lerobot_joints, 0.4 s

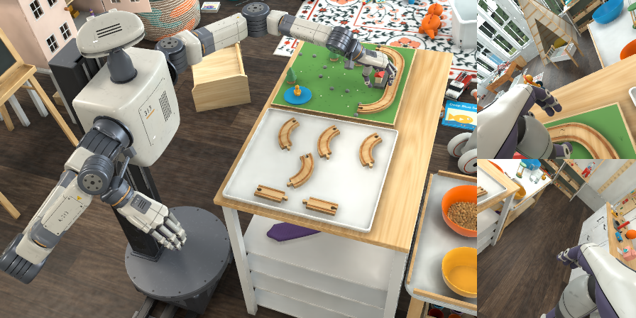R joints -29 80 73 132 92 -98 32, 356 -395 1073, 0 0 -100, 100 0 0, 96, tips 15 -12 123, 21 106 124, 4 106 125, -13 107 122, -28 104 102. L joints 85 59 -84 75 55 -54 44, 707 472 914, 16 7 -98, -93 -31 -17, 50, tips 15 -16 124, 24 -80 125, 6 -82 125, -10 -40 66, -21 -39 59. Torso joints 602. Base. Camera 920 -946 2069, -34 60 -72, 92 37 -13
{"right_j1.pos": -29.1, "right_j2.pos": 80.1, "right_j3.pos": 73.4, "right_j4.pos": 131.6, "right_j5.pos": 91.6, "right_j6.pos": -97.9, "right_j7.pos": 32.4, "right_grip.pos": 100, "right_thumb_x.pos": 14.9, "right_thumb_y.pos": -12.0, "right_thumb_z.pos": 123.1, "right_index_x.pos": 21.1, "right_index_y.pos": 105.6, "right_index_z.pos": 124.2, "right_middle_x.pos": 3.9, "right_middle_y.pos": 106.3, "right_middle_z.pos": 125.3, "right_ring_x.pos": -12.6, "right_ring_y.pos": 106.7, "right_ring_z.pos": 121.6, "right_little_x.pos": -28.1, "right_little_y.pos": 104.4, "right_little_z.pos": 102.2, "left_j1.pos": 84.5, "left_j2.pos": 59.1, "left_j3.pos": -83.8, "left_j4.pos": 75.0, "left_j5.pos": 55.2, "left_j6.pos": -54.2, "left_j7.pos": 44.4, "left_grip.pos": 52, "left_thumb_x.pos": 14.9, "left_thumb_y.pos": -15.5, "left_thumb_z.pos": 124.4, "left_index_x.pos": 23.8, "left_index_y.pos": -80.1, "left_index_z.pos": 125.3, "left_middle_x.pos": 6.2, "left_middle_y.pos": -81.5, "left_middle_z.pos": 125.2, "left_ring_x.pos": -9.8, "left_ring_y.pos": -40.3, "left_ring_z.pos": 65.8, "left_little_x.pos": -20.9, "left_little_y.pos": -39.0, "left_little_z.pos": 59.3, "t1.pos": 601.7, "forward.pos": 0.0, "left.pos": 0.0, "turn_left.pos": 0.0}

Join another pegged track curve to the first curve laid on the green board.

{"right_j1.pos": -29.1, "right_j2.pos": 80.0, "right_j3.pos": 73.4, "right_j4.pos": 131.7, "right_j5.pos": 91.5, "right_j6.pos": -97.8, "right_j7.pos": 32.4, "right_grip.pos": 100, "right_thumb_x.pos": 14.9, "right_thumb_y.pos": -12.0, "right_thumb_z.pos": 123.1, "right_index_x.pos": 21.1, "right_index_y.pos": 105.6, "right_index_z.pos": 124.2, "right_middle_x.pos": 3.9, "right_middle_y.pos": 106.3, "right_middle_z.pos": 125.3, "right_ring_x.pos": -12.6, "right_ring_y.pos": 106.7, "right_ring_z.pos": 121.6, "right_little_x.pos": -28.1, "right_little_y.pos": 104.3, "right_little_z.pos": 102.2, "left_j1.pos": 86.8, "left_j2.pos": 51.3, "left_j3.pos": -85.7, "left_j4.pos": 78.7, "left_j5.pos": 60.0, "left_j6.pos": -58.3, "left_j7.pos": 43.1, "left_grip.pos": 56, "left_thumb_x.pos": 14.9, "left_thumb_y.pos": -12.5, "left_thumb_z.pos": 124.4, "left_index_x.pos": 23.9, "left_index_y.pos": -80.2, "left_index_z.pos": 125.3, "left_middle_x.pos": 6.3, "left_middle_y.pos": -80.6, "left_middle_z.pos": 125.1, "left_ring_x.pos": -9.8, "left_ring_y.pos": -40.2, "left_ring_z.pos": 66.8, "left_little_x.pos": -21.4, "left_little_y.pos": -38.9, "left_little_z.pos": 59.5, "t1.pos": 602.5, "forward.pos": 0.0, "left.pos": -0.2, "turn_left.pos": 0.0}
